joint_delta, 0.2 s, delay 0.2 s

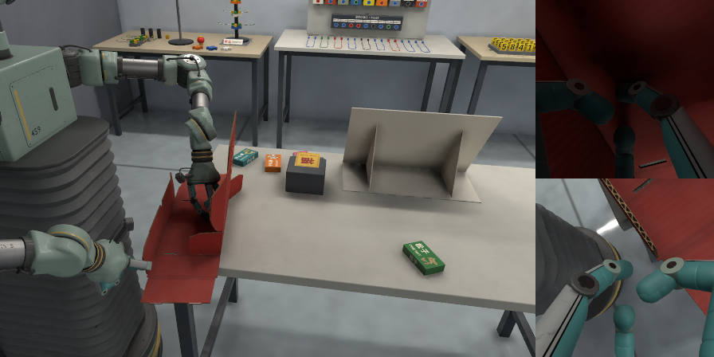R joints 86 70 -117 118 -78 36 -105, 392 -217 809, 11 66 -74, 54 -67 -51, 10, tips 0 0 147, 17 10 109, -17 9 109. L joints 85 29 -107 102 -114 57 -115, 497 36 796, 11 -38 -92, -99 -11 -7, 10, tips 0 -2 145, 16 -9 108, -17 -10 109. Torso joints 316. Base. Camera 808 -880 1469, -12 86 -50, 99 15 1

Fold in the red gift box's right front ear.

R474469532459516463453501i500499499m500500500 L487493495491503498499519t500532512i500500500m500500500 B500500500
